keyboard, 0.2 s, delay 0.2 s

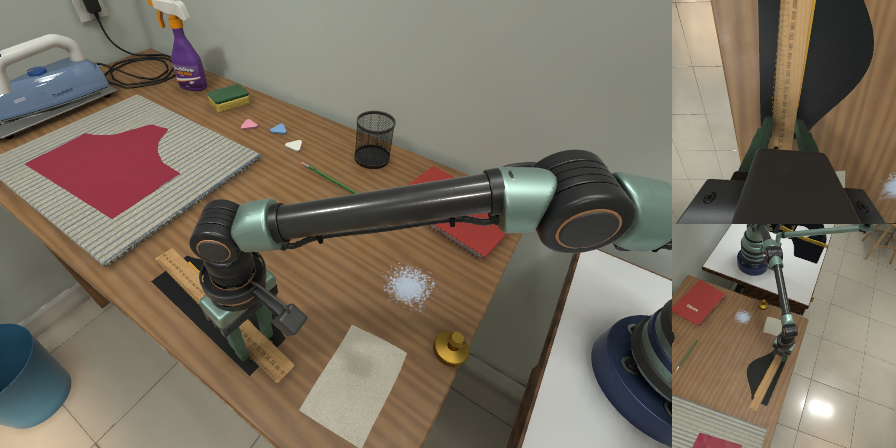R -107 490 227, -1 100 0, 66 1 75, 33. Camera 1304, 1 73 68, 100 -2 0

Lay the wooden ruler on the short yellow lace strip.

> z15
